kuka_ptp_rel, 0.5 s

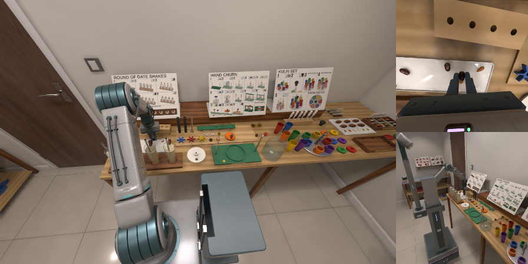R joints 77 48 -4 90 4 47 0, 161 -545 47, -1 7 -100, -99 -12 0, 14. Torso joints 524. Base. Head -95 47. Camera -83 70 736, -6 -69 -73, -100 8 0

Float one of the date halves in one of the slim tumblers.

PTP_REL {A1 1.40, A2 -16.87, A3 -2.36, A4 10.27, A5 -0.15, A6 6.76, A7 -1.09}
GRIP(12.7)
